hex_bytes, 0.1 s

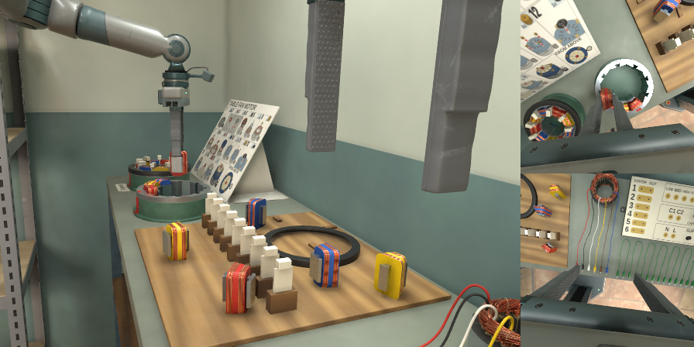R 78 45 294, 0 100 0, 37 0 -93, 128. L -213 186 1109, 1 100 -1, 0 -1 -100, 24. Base. Camera 331, 1 21 98, 100 -3 0

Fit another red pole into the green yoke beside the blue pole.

800800800800800800000800800800800800800E56800800800
